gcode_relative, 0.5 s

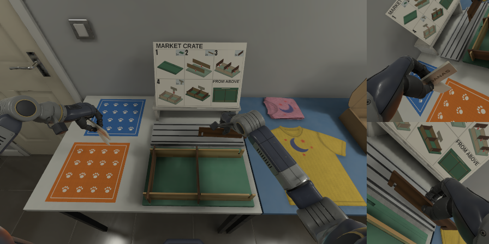R 576 -179 113, 5 0 -100, 99 10 5, 2, tips 15 38 124, 21 56 125, 4 54 125, -12 51 122, -28 52 110. L 513 327 219, 7 -5 -100, -81 58 -9, 1, tips 15 -38 124, 24 -54 126, 6 -55 126, -10 -43 56, -22 -42 51. Base. Head 0 50. Camera 111 1 728, 64 0 -77, 0 -100 0

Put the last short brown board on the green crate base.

T1 G91 G1 X-43.1 Y-16.0 Z34.2 A0.1 B0.4 C23.4 S0.0
T2 G91 G1 X0.0 Y0.0 Z0.0 A0.0 B0.0 C0.0 S0.0
